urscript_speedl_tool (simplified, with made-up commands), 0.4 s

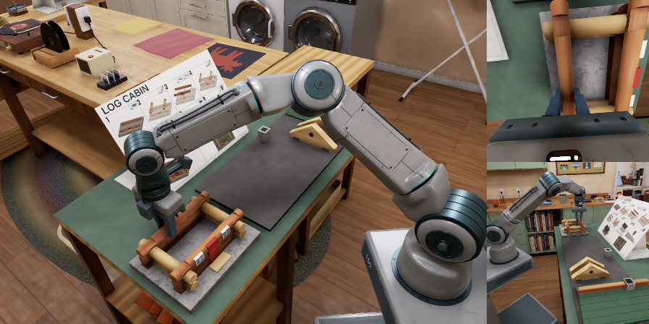R -213 647 548, 1 100 0, 80 -1 -61, 23. Camera 721, -4 64 77, 100 6 0

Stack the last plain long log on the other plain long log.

speedl(in_tool([0.000, 0.000, 0.000, 0.00, 0.00, 0.00]), a=5)
rq_move(167)
